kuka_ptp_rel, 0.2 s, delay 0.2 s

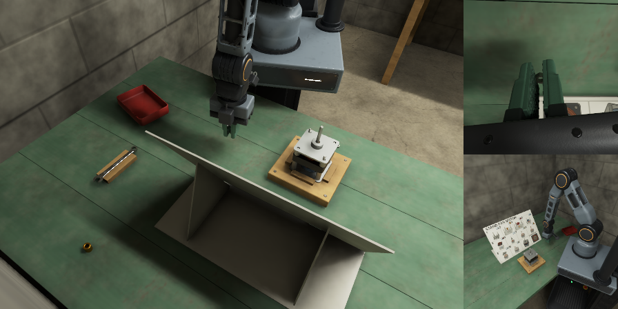R joints 14 32 136 1 12 -4, 353 -75 871, 1 0 -100, 20 98 0, 9. Torso joints 569. Base. Camera 967 16 1465, -66 -10 -74, -16 99 1

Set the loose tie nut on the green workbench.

PTP_REL {A1 0.41, A2 4.52, A3 -1.50, A4 -1.15, A5 -2.99, A6 1.86}
GRIP(0.0)
